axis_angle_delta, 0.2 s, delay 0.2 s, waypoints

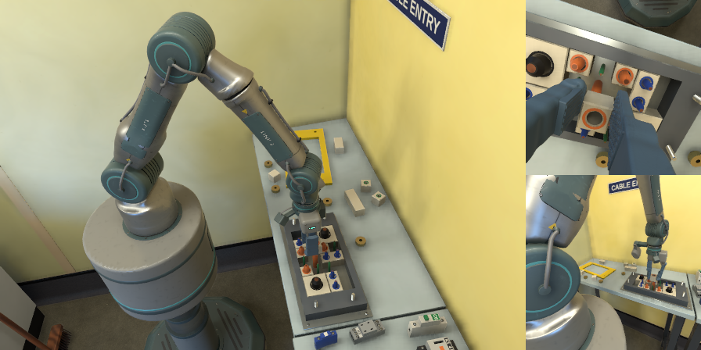R 380 -283 97, 1 1 -100, 32 95 2, 29. Base. Camera 40 -889 973, 27 69 -67, 89 -45 -11

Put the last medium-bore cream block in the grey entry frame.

position: -0.5 -0.4 -0.2; rotation: -0.68 0.72 0.15 0.4; gripper: 0.1
base: 0.0 0.0 0.0
